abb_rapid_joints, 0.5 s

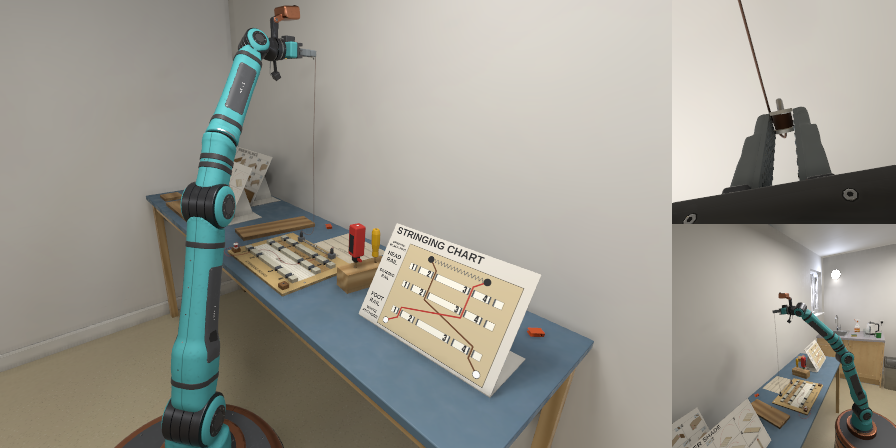R joints -23 14 31 -46 58 31, 773 158 757, 97 -25 -3, 25 97 0, 17. Base. Camera -344 -758 662, 76 54 -36, 58 -81 2
MoveAbsJ [-23.3,13.6,31.1,-46.4,57.7,31.0], vmax, fine, tool0;
g_MoveTo 16.9;
Set_base [0.0,0.0,0.0];

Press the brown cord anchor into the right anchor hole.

MoveAbsJ [-23.4,13.8,30.8,-46.4,57.8,31.0], vmax, fine, tool0;
g_MoveTo 0.0;
Set_base [0.2,0.1,0.0];
